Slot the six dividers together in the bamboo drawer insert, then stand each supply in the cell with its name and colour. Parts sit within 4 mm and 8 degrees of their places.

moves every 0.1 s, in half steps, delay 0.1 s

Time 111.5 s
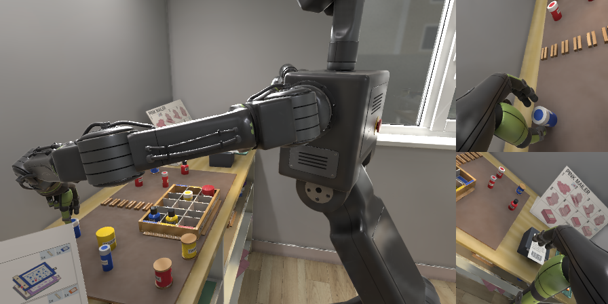C519 R534559532500600500402500522096t515488623i521606624m504606625r487607622l472604602e632528532 L388605414500600500531500405041t515481625i524425625m506426625r490460566l478460559e454536353

L503520499
L503508499t500494500i500505500m500505500
L503504499t500495500i500505500m500505500
L502502501t500495500i500505500m500505500
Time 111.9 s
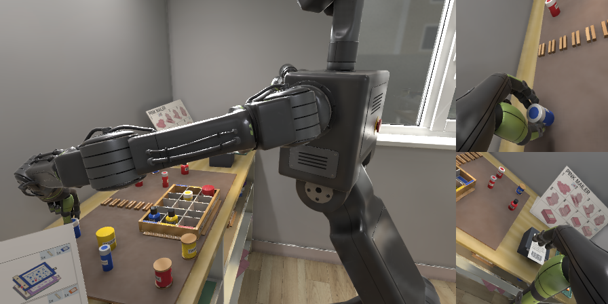C519 R534559532500600500402500522096t515488623i521606624m504606625r487607622l472604602e632528532 L388608414500600500531500405029t515475625i524431625m506431625r490460566l478460559e454537354

Lt500500499i500503500m501500500
L503502499t500494498m500501499
Lt501489497i499503499m500503498r500500497l501500498
Lt501485496i499505498m499506498
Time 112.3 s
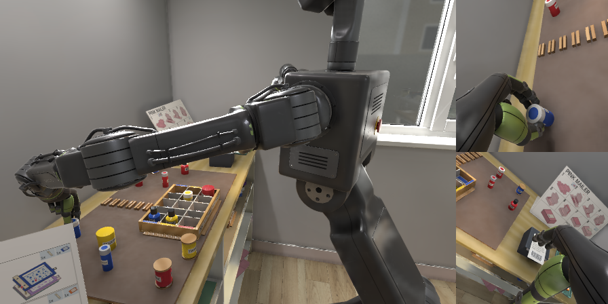C519 R534559532500600500402500522096t515488623i521606624m504606625r487607622l472604602e632528532 L388608415500600500531500405027t515474624i524433626m506433625r490460565l478460559e454538354

L503496499t501486497r500500497l501499497
L503482499t501487497r500500497
L506466502l501499498
L526452517t501488497i499507498r500500497l500500498
